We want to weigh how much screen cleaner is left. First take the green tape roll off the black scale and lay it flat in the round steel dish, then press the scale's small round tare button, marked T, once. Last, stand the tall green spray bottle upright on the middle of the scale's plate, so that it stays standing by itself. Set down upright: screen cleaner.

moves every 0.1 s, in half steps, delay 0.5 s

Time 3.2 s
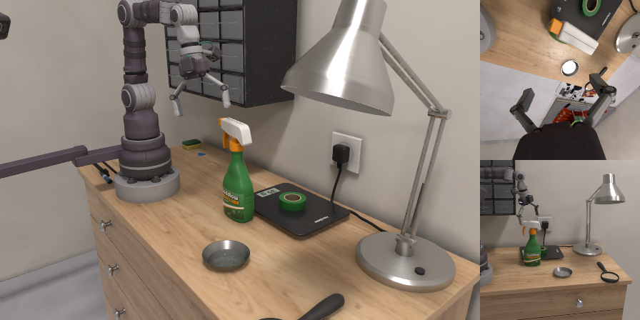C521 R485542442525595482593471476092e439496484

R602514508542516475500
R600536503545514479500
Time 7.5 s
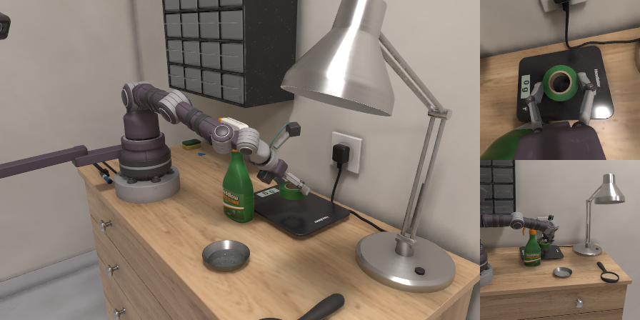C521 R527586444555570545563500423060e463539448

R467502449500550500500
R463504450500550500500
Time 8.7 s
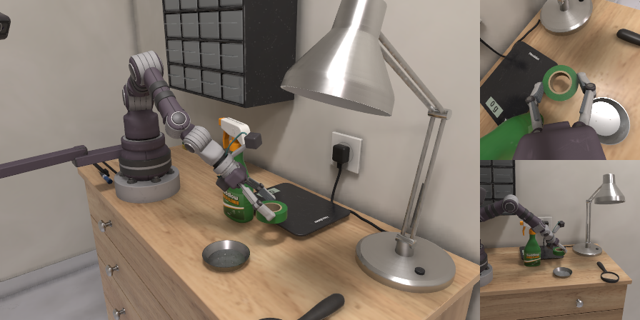C521 R510586418570570488484500401060e451521447

R454528471498524501500
R469520482
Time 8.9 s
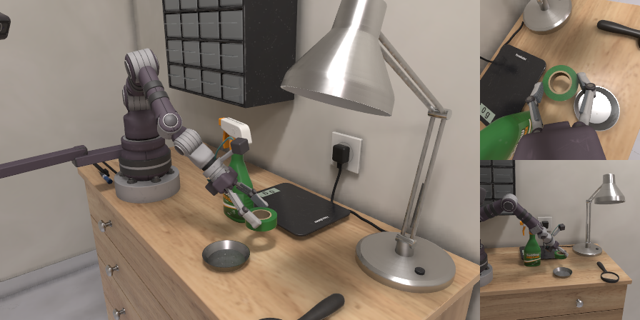C521 R504588414568570478470500405060e449520447

hold
hold
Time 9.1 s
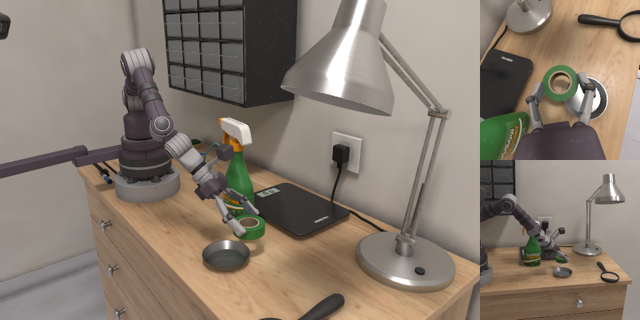C521 R498590410565570470458500409060e447521446

R499502498500502500500
R500500500
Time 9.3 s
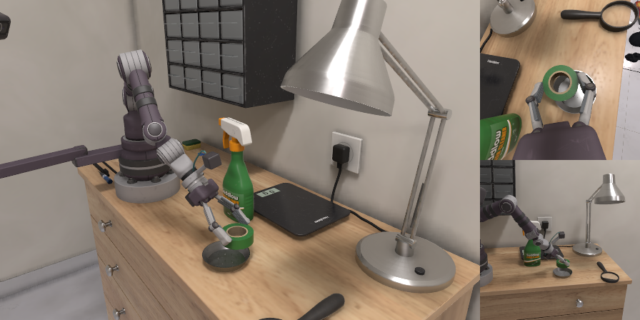C521 R493593407562570464450500414060e446522445

hold
hold
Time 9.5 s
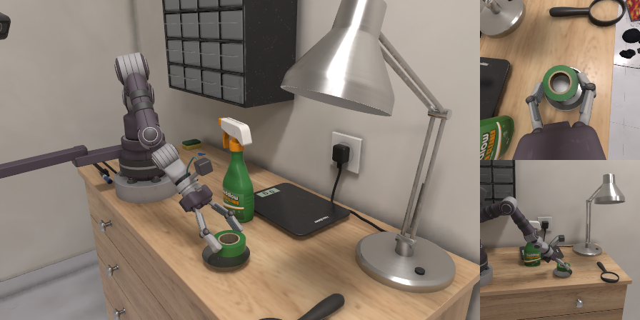C521 R491595405560570461446500416060e445523445

R501502502
R500506503
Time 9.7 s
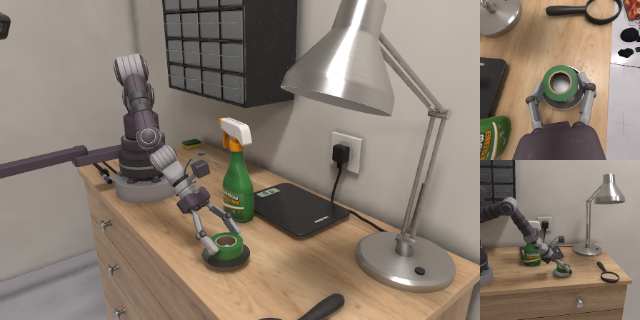C521 R490595405560570461446500416060e445523445

R500512503
R500514503
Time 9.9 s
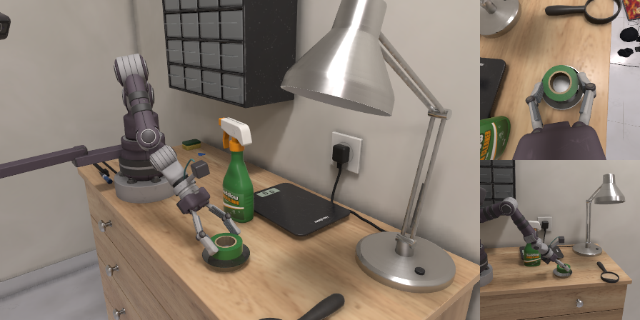C521 R490595405560570461446500416060e446523445

R500514503
R500514503
R500514503
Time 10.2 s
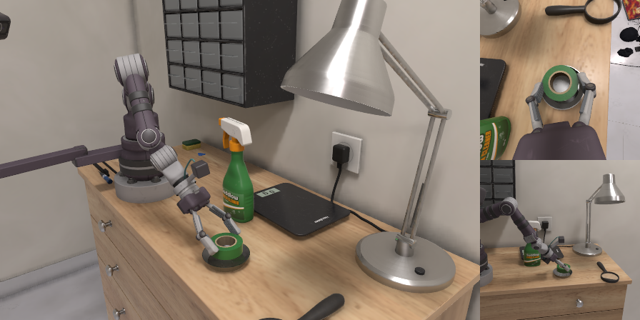C521 R490595405560570461446500416060e446523444

R500516500
R500514500
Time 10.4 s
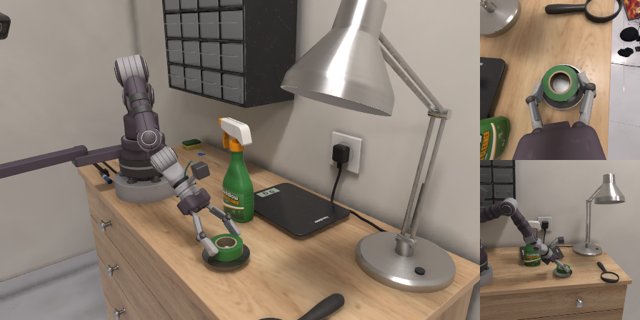C521 R490596406560570461446500416060e446524444

R500512500
R500510500
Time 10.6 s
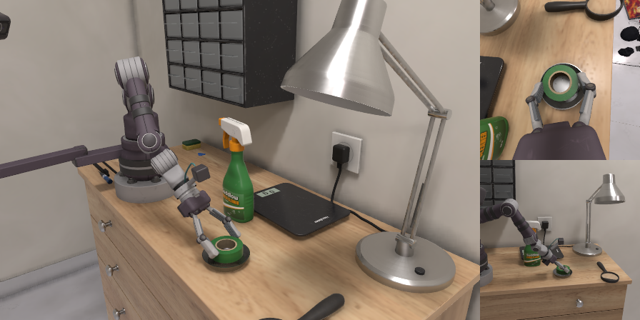C521 R490598406560570461446500416060e446525444

R500510500
R500498500
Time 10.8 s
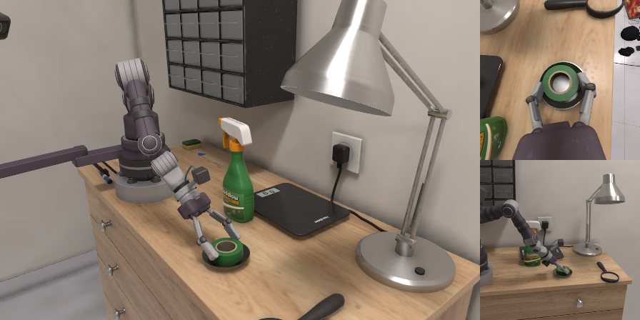C521 R490599406560570461446500416060e446526443

hold
hold
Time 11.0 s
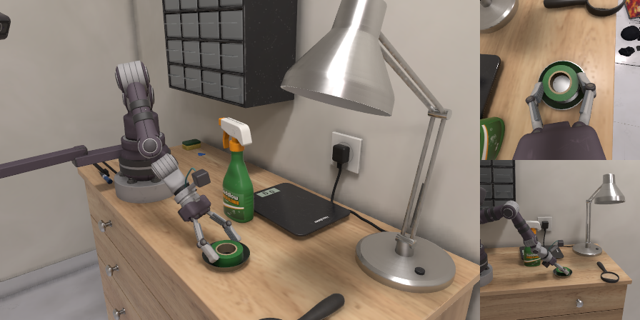C521 R491600406560570461446500416060e446527443

hold
hold
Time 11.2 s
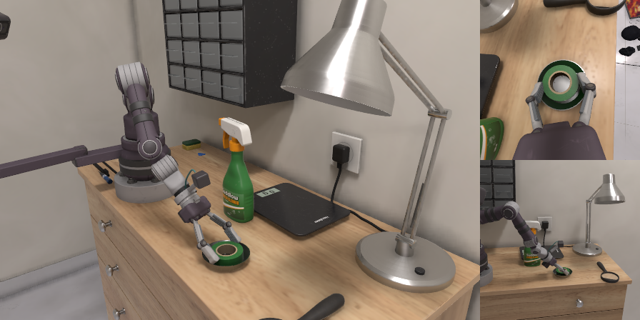C521 R491600406560570461446500416060e446527443

hold
R498500501500500500520
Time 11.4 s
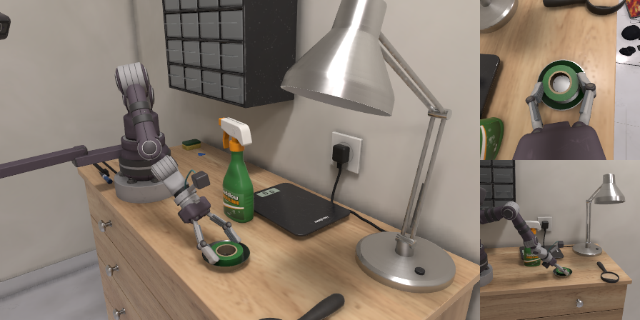C521 R491600406560570461446500416060e446527443

hold
hold
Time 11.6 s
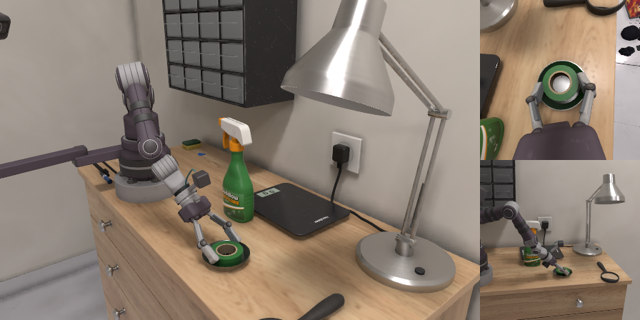C521 R491600406560570461446500416060e446527443

hold
hold
hold
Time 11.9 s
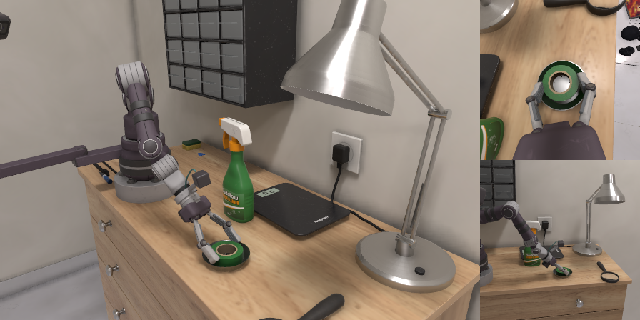C521 R491600406560570461446500416060e446527443

hold
hold
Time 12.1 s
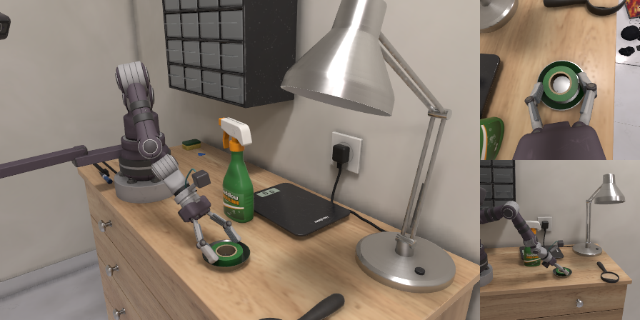C521 R490600406560570461446500416068e446526443

R499476498
R493452504503500500460
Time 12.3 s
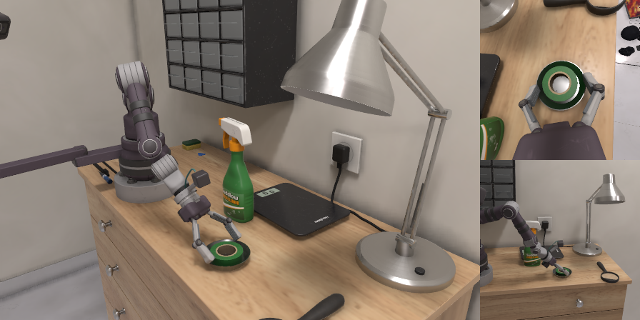C521 R490600406560570461446500416080e446526443

R478440530511500506460
R461446565520500511460
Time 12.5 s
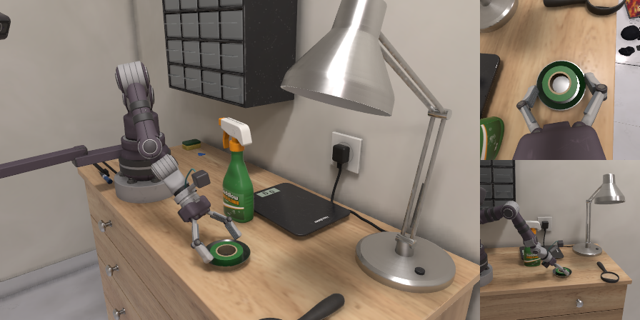C521 R490600406560570461446500416080e446526443

R450466598528500518460
R444488619533500519460
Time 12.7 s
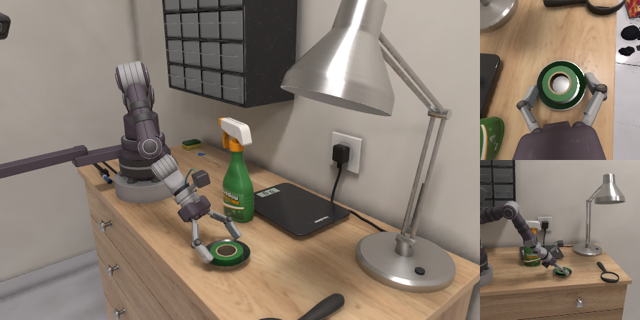C521 R490600406560570461446500416080e446526443

R446506631537498521460
R452518634540496521460
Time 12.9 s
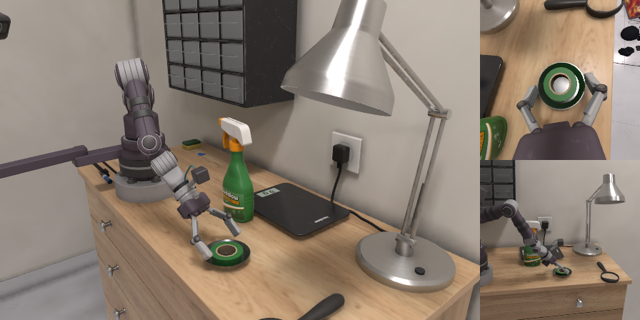C521 R490595406560570461446500416080e445521445

R464524636542494524460
R477526636542494524465
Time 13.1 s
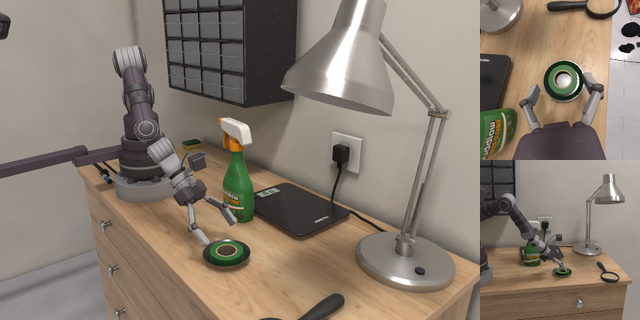C521 R486591412557575466446503416067e444514450

R500526635539492524500
R524524632535490520500
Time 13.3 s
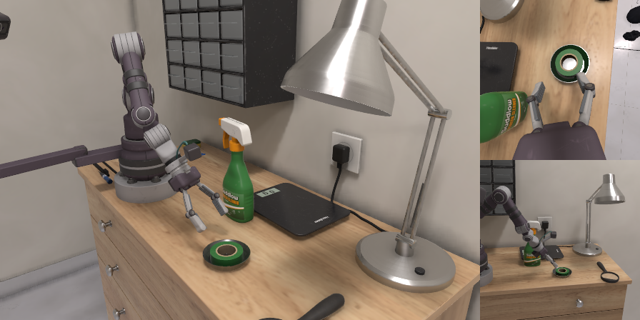C521 R482590422553581473445508417049e443510454

R550522623525490513500
R570518609514492504500
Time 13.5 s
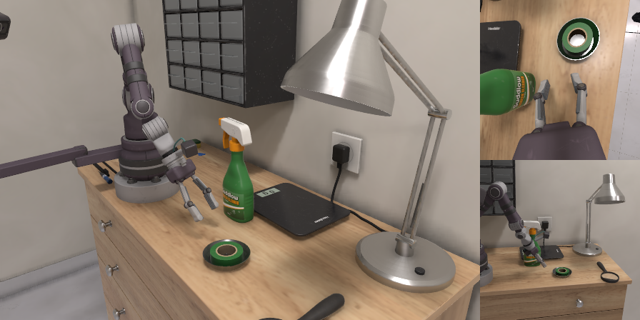C521 R478591433548586482445514417031e443507456

R583506590496494493500
R588494569480498483500
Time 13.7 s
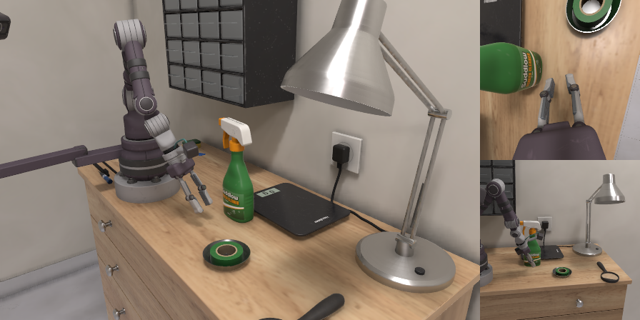C521 R476594444542590493446519418013e445506458

R583486542469502474500
R571482515465506469500
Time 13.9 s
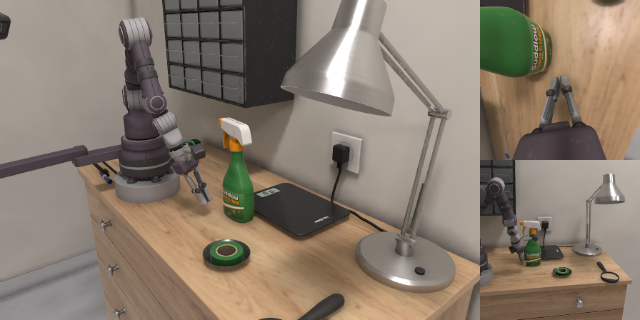C521 R479595455537593503447524419000e449507459

R559482492468506469500
R549484477472506471500
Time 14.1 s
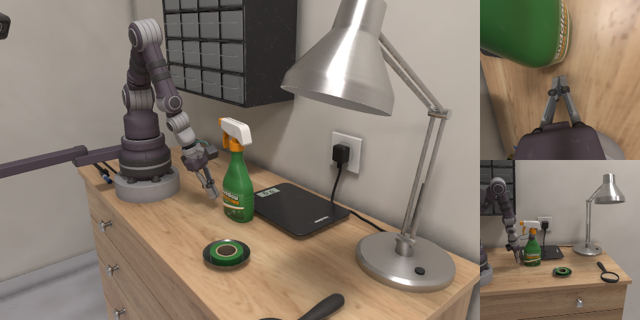C521 R485597463536593507448526419000e455508461

R538488470478506477500
R528492471483506483500
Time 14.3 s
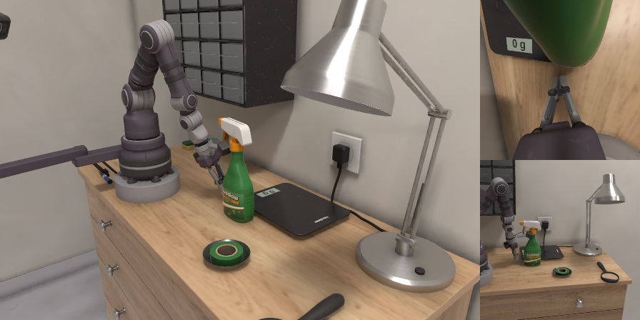C521 R493596469542591498450522416000e460508465

R517496480489504491500
hold
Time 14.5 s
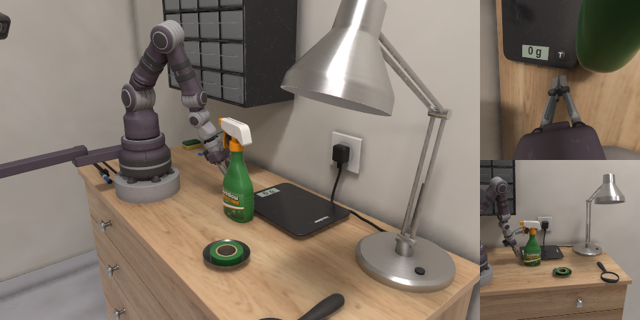C521 R497595469547588491450519416000e463508468

hold
hold
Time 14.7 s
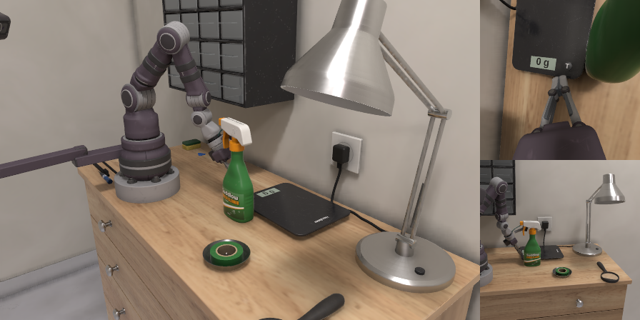C521 R502594466555581482449516415000e465510469

hold
hold
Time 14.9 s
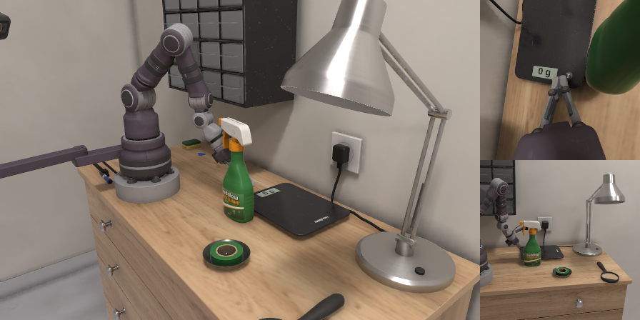C521 R504593464558579478449514415000e466510469

R500506500
R500510500
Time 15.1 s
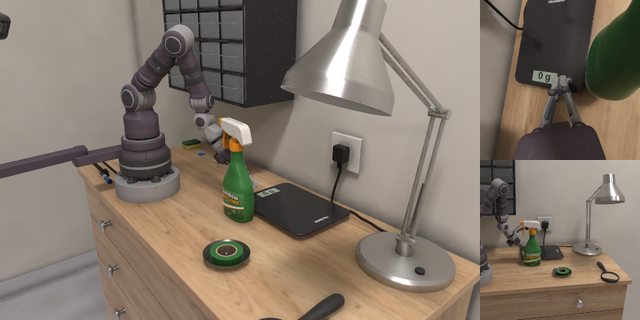C521 R504593464558578478449514415000e466511469

R500514500
R500514500
R500512500
R500510500
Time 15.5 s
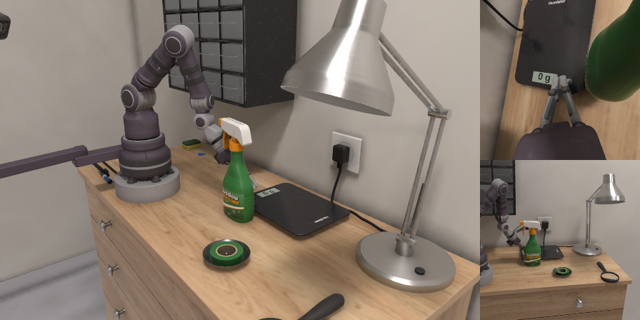C521 R504593464558578477449514415000e466511469

R500510500
R500510500
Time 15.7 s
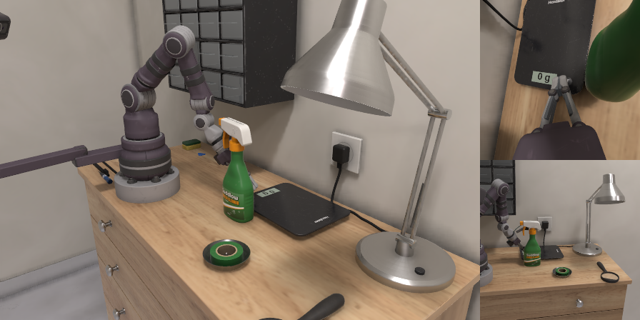C521 R504594464558578477449514415000e467512469

R500508500
R500508500
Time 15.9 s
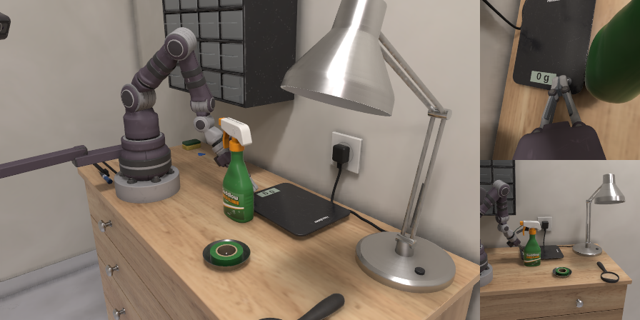C521 R504595464558578477449514415000e468513468

R500510500
R500510500
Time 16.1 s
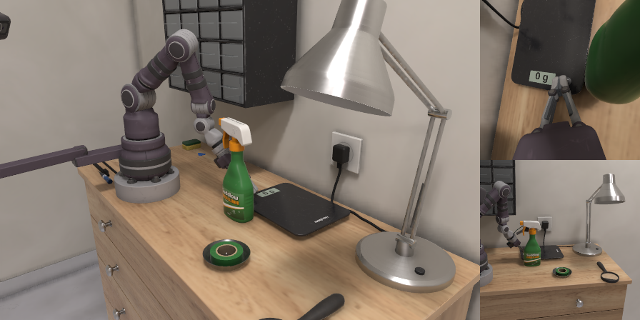C521 R504596464558578477449514415000e468513468

R500500500
hold
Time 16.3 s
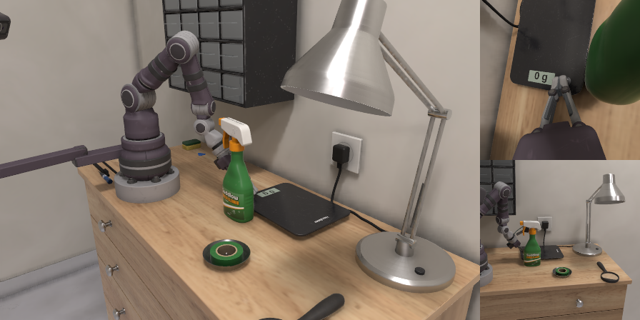C521 R504597464558578477449514415000e469514468

hold
hold
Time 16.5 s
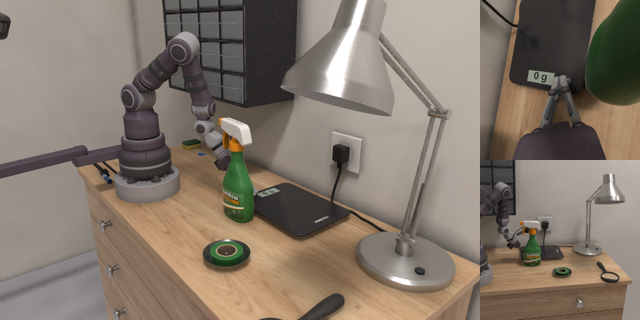C521 R504598464558578477449514415000e469515468

hold
hold
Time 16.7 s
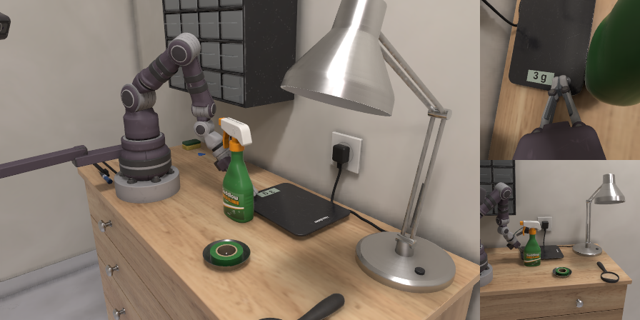C521 R504598464558578477449514415000e469515468

R500486500
R500474500
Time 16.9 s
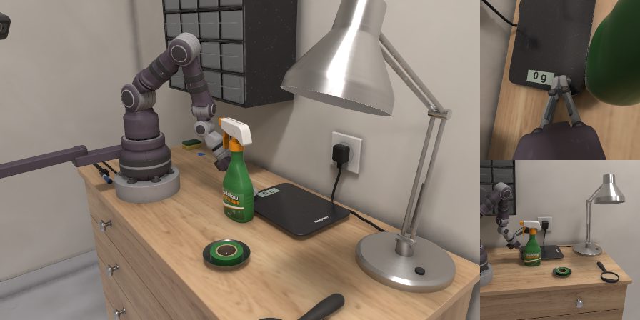C521 R504598464558578477449514415000e469515468

R500476500
R500484500
